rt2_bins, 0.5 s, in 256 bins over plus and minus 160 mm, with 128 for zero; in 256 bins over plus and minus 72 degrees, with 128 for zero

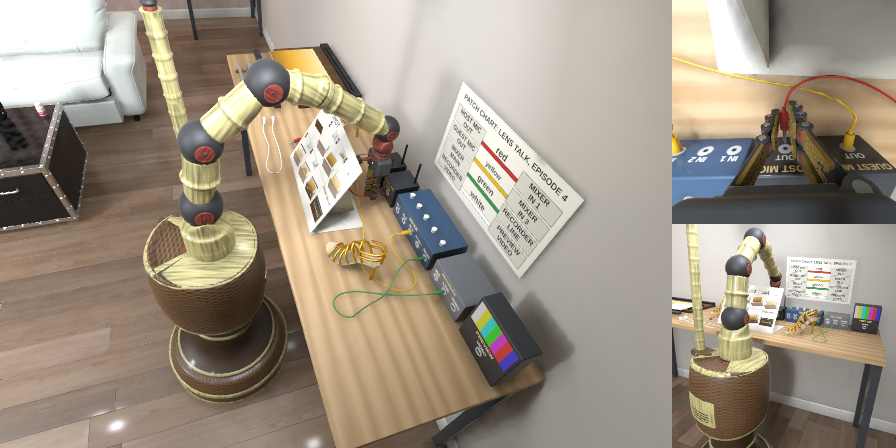R 592 169 909, -1 -1 -100, -23 97 0, 13. Base. Camera 300 -793 1854, 12 65 -75, 99 -9 8

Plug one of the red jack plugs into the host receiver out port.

0 135 130 130 128 127 130 255 128 128 128
